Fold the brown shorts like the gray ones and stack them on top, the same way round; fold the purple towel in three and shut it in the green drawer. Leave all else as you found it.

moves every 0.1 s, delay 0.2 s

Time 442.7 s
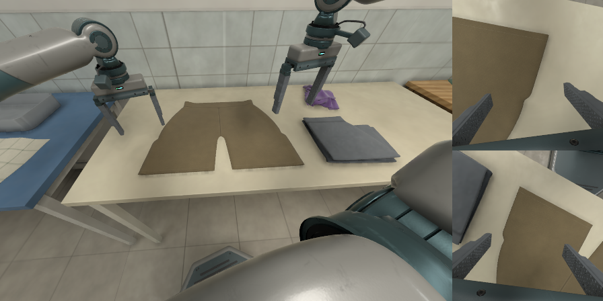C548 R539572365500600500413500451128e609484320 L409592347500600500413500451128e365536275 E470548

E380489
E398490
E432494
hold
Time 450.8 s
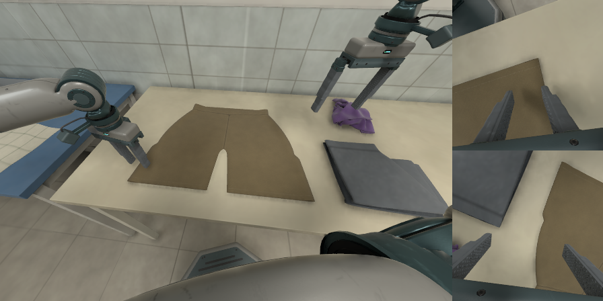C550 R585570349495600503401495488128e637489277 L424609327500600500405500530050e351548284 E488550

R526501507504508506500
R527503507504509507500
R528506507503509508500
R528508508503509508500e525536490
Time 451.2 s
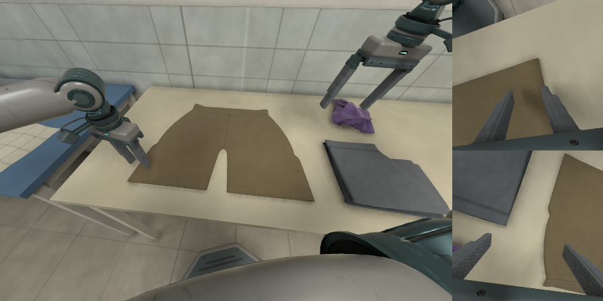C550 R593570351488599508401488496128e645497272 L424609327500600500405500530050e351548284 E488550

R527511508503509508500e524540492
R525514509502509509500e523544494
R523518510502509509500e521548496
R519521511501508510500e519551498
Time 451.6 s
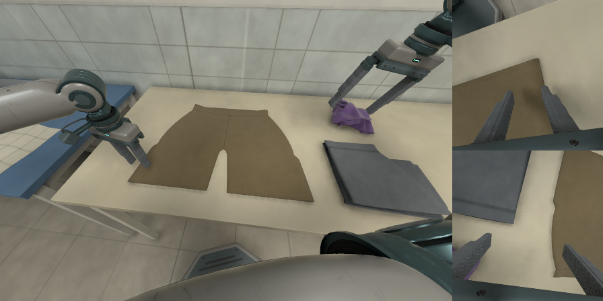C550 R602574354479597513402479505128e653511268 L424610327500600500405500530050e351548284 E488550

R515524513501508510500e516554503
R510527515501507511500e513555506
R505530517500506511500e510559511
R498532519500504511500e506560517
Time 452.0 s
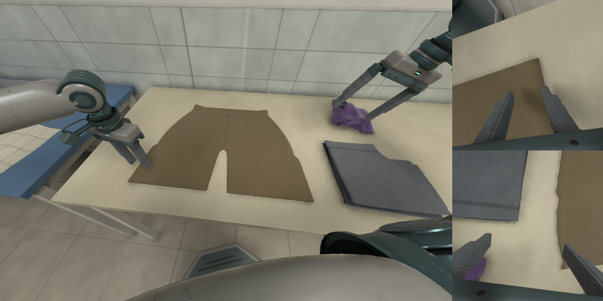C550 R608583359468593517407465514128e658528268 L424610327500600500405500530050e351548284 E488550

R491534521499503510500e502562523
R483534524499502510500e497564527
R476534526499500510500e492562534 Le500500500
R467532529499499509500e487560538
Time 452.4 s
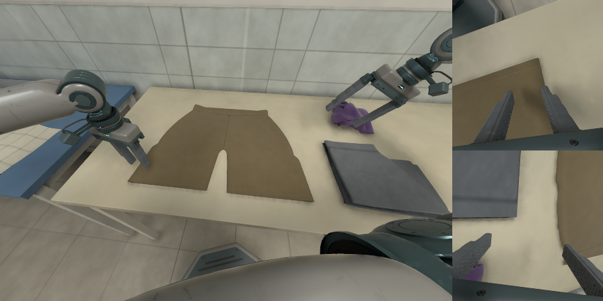C550 R606592365459589518412456517128e660546274 L424610327500600500405500530050e351548284 E488550

R459529531499497508500e481555544
R450526534499496507500e474551552
R442522535498494506500e469543555
R436519536498494505500e463537559
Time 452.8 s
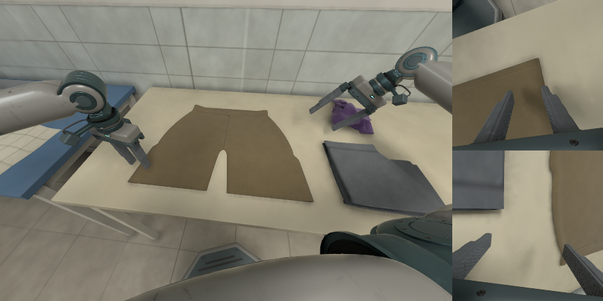C550 R595603375449585515417447516128e655564286 L424610327500600500405500530050e351548284 E488550

R431515536498493503500e458529561
R426512534498493501500e453522563
R423511532497493500500e449515562
R420510530496495499500e445510561
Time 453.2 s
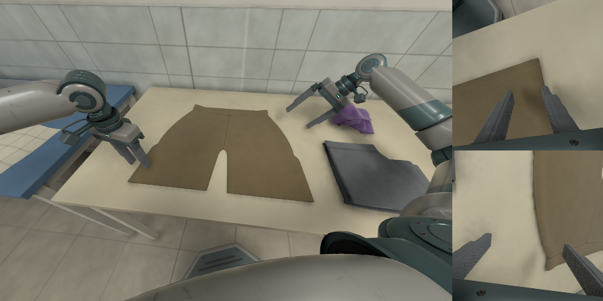C550 R574609387444583508418444512128e643575306 L424610327500600500405500530050e351548284 E488550

R419511527496496497500e442505558
R419511524495497496500e439500556
R417514521495498495500e436497553
R414517519495498496500e434497548
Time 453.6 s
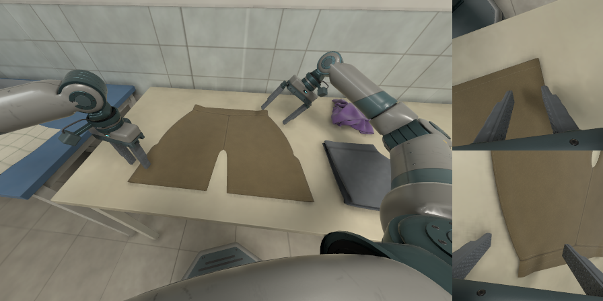C550 R550612397448585501415448511128e625576325 L424610327500600500405500530050e351548284 E488550

R414519516495499496500e432495544
R412520514496499496500e431496538
R414520511497500497500e432496533
R415518509499500497500e434494527
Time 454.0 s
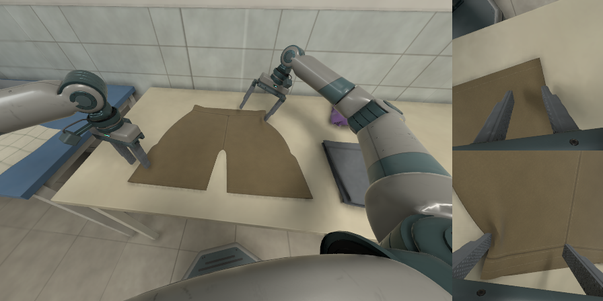C550 R525615405462592494408464515128e603571342 L424610327500600500405500530050e350549285 E488550

R420516506500500498500e438492522
R424513505501500497500e439491517
R429509504503501497500e443490513
R436505504505502497500e446490510 L499499499
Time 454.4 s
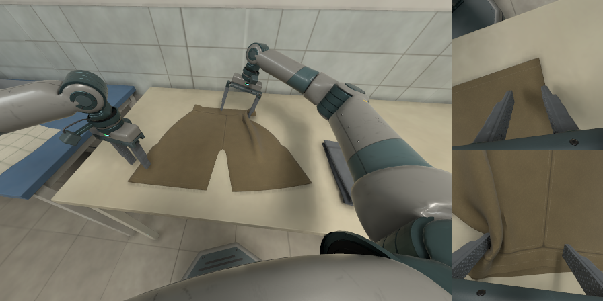C550 R506617407474596493404476516128e581563351 L424610327500600500405500530050e351548285 E488550

R444501504506503496500e449487507
R451497504506503494500e448482505
R458493505507504492500e450479502
R462489505508504492500e451478501
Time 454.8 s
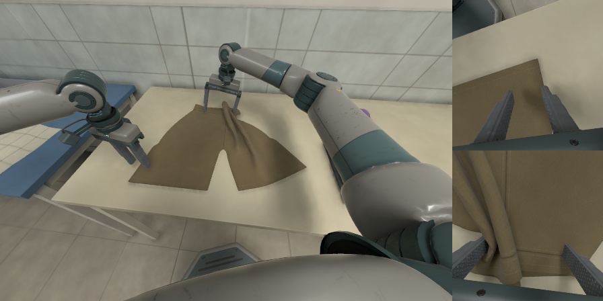C550 R486617409484599499403484518128e563558353 L425610326500600500405500530050e351548284 E488550

R466488505509504491500e451479498
R469488504509505492500e454480497
R471488504509505492500e455482495
R474488504508505493500e459484493
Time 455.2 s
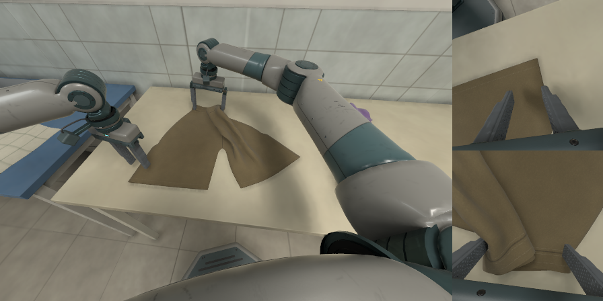C550 R476615410493600507403491521128e548550353 L425610326500600500405500530050e351548284 E488550

R477488504508504494500e462486493
R479488503508504495500e465486493
R482488502507504495500
R484489501507504496500
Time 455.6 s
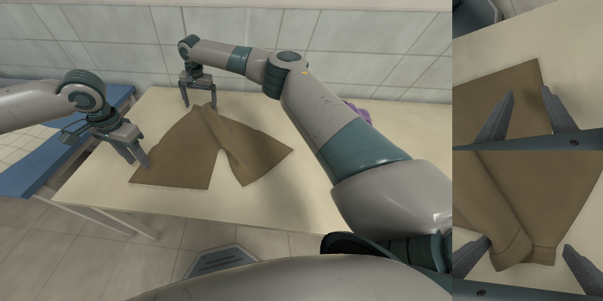C550 R468611412501599515403497525128e537545351 L425610326500600500405500530050e352548284 E488550

R487490501506503497500
R489492501505502497500
R491493501504502498500
R493494501503502498500e483495494
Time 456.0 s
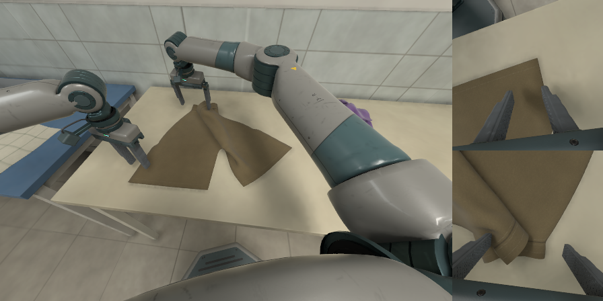C550 R463608413506598521404499529128e529542349 L425610326500600500405500530050e352548284 E488550

R495495500503501499500e488496496
hold
hold
hold
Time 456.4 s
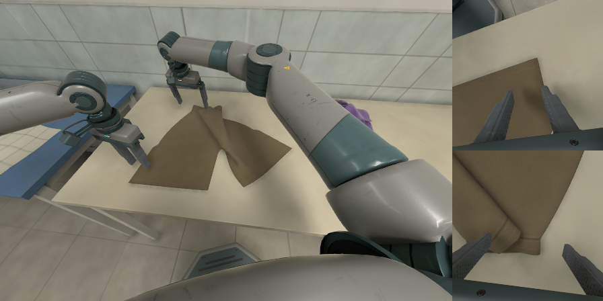C550 R460608413508597524405500530128e526541348 L425611326500600500405500530050e352548284 E488550

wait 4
R503498498
hold
hold
hold
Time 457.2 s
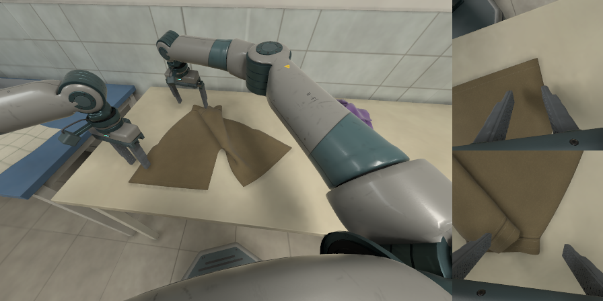C550 R460607413508597525405500530128e526540348 L425610326500600500405500530050e352548284 E488550

hold
R511495497499501501500
R522490495498502501500
R533485493497503501500
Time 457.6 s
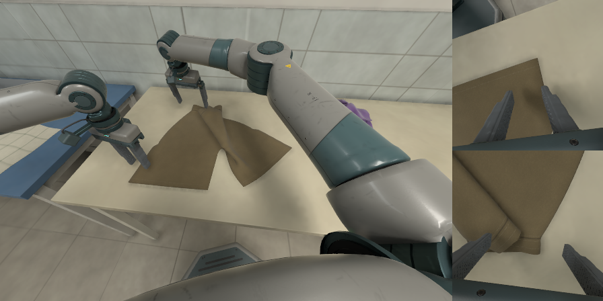C550 R461607413508597525405500530128e527540349 L425610326500600500405500530050e352548284 E488550

R538484492496503502500
R541484490495503502500
R544484488494504502500e544491505
R547486486494504502500e546491504
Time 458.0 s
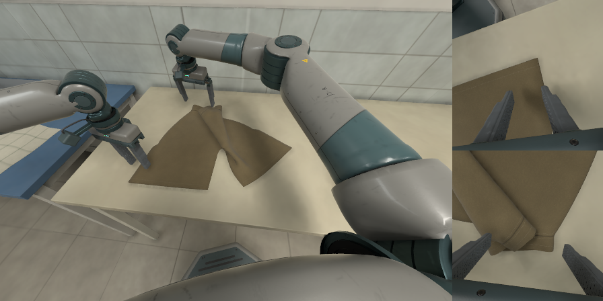C550 R472602411507598521406499533128e540537351 L425610326500600500405500530050e352548284 E488550

R550488484494505502500e548492503
R553492481494505502500
R555496479494506502500
R556500474495506502500
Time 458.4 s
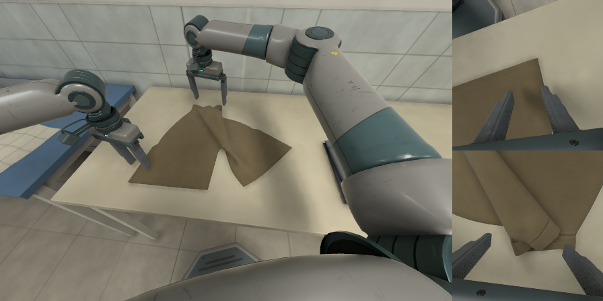C550 R487598406505599515407499538128e557534352 L425610326500600500405500530050e351548284 E488550

R557503470495507502500
R558506464495508502500e564506491
R558508460495508502500e563506488
R556511458495508502500e562508485
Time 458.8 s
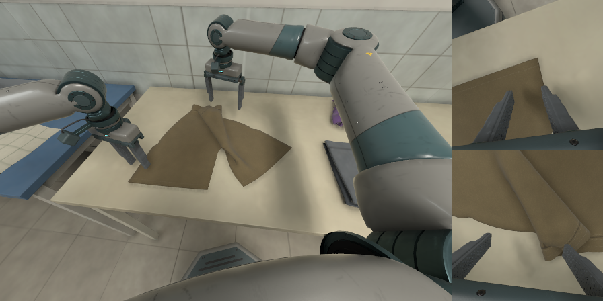C550 R504599397504599510410499544128e577535350 L424610326500600500405500530050e351548284 E488550

R552513457495507502500e558509483
R548515458495507502500e553511482
R543516461495507502500e547511482
R536517465495507502500
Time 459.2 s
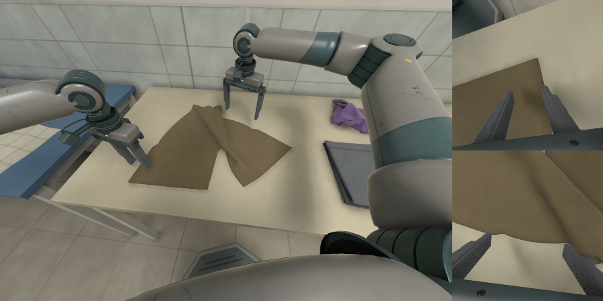C550 R521603384502600505414499552128e597537344 L424610326500600500405500530050e351548284 E488550

R530517469495506502500
R524520473496505501500
R519524477498504500500
R514528482499504500500
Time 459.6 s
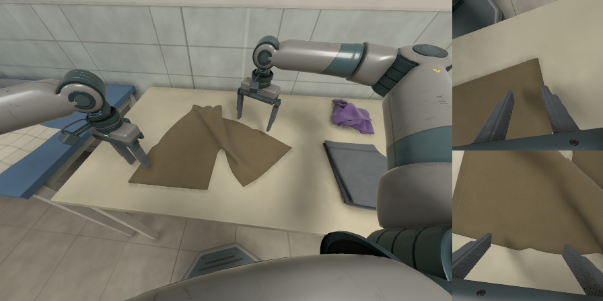C550 R531609374500600501418499558128e610541339 L424610326500600500405500530050e351548284 E488550

R510529486
R507521490499503500500
R504512494
R501504497500501500500
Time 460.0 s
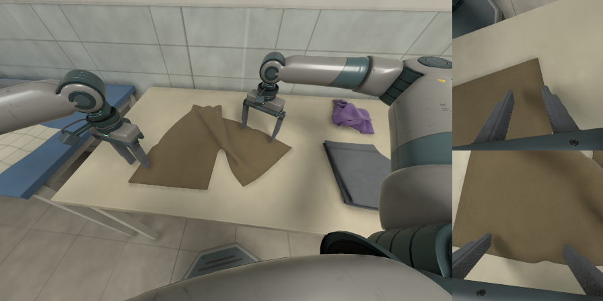C550 R535618369500600500421500561128e614546337 L424610326500600500405500530050e351548284 E488550

hold
R500499499
hold
hold
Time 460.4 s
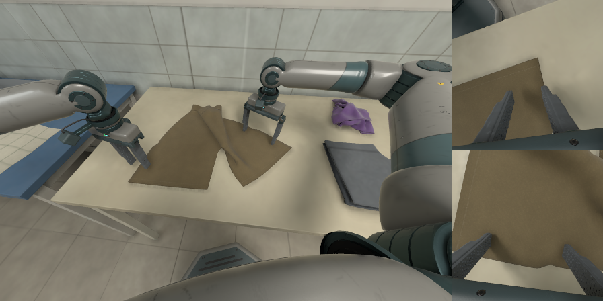C550 R536619368500600500421500561128e615546336 L424610326500600500405500530050e351548284 E488550

hold
R499499500
hold
hold
R499499499
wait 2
R500500499
